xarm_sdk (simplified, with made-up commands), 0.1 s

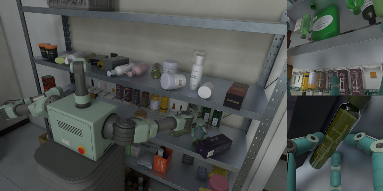R 553 -514 994, -32 -43 -84, 51 67 -54, 34, tips 0 -28 147, 20 13 145, -20 13 146. L 326 394 1026, 46 -24 -85, 2 96 -27, 142, tips 0 82 147, 71 -41 147, -71 -41 147. Base. Camera -487 -551 1766, 81 39 -44, 45 -89 5
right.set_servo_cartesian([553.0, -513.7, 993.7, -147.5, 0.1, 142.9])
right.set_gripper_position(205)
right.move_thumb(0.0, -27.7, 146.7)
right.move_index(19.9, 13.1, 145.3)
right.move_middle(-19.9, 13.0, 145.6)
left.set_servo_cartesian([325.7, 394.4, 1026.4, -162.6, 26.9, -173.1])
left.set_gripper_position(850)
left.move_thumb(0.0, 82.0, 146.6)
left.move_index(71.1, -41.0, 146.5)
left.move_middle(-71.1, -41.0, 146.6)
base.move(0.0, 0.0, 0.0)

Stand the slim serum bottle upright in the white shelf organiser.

right.set_servo_cartesian([553.5, -513.7, 993.6, -147.8, 0.0, 142.9])
right.set_gripper_position(115)
right.move_thumb(0.0, -20.7, 144.7)
right.move_index(17.3, 9.3, 144.1)
right.move_middle(-16.8, 9.3, 144.3)
left.set_servo_cartesian([326.0, 394.3, 1026.3, -162.6, 26.9, -173.1])
base.move(0.0, 0.2, 0.0)
